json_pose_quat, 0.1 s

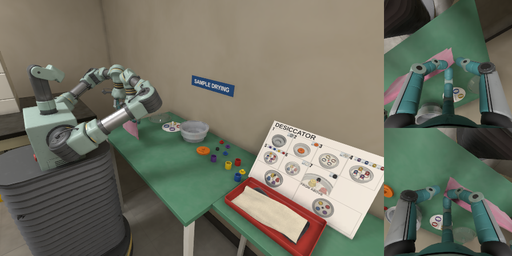R 396 -76 180, 0 -14 -99, 0 99 -14, 13, tips 0 -26 146, 8 2 142, -8 2 142. L 397 146 181, -1 14 -99, -1 99 14, 12, tips 0 26 147, 11 -3 143, -5 -1 141. Base. Camera -6 -1013 616, 59 68 -44, 76 -65 3
{"right": {"position": [0.396, -0.076, 0.180], "rotation": [0.000, 0.002, -0.998, 0.070], "gripper": 0.013, "thumb": [0.000, -0.026, 0.146], "index": [0.008, 0.002, 0.142], "middle": [-0.008, 0.002, 0.142]}, "left": {"position": [0.397, 0.146, 0.181], "rotation": [0.003, 0.004, -0.998, -0.069], "gripper": 0.012, "thumb": [0.000, 0.026, 0.147], "index": [0.011, -0.003, 0.143], "middle": [-0.005, -0.001, 0.141]}, "base": [0.000, 0.000, 0.000]}

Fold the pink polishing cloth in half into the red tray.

{"right": {"position": [0.396, -0.076, 0.179], "gripper": 0.000, "index": [0.001, 0.001, 0.138], "middle": [-0.001, 0.001, 0.138]}, "left": {"gripper": 0.000, "thumb": [0.000, 0.026, 0.146], "index": [0.004, -0.002, 0.140], "middle": [0.001, 0.001, 0.138]}, "base": [0.000, -0.005, 0.000]}
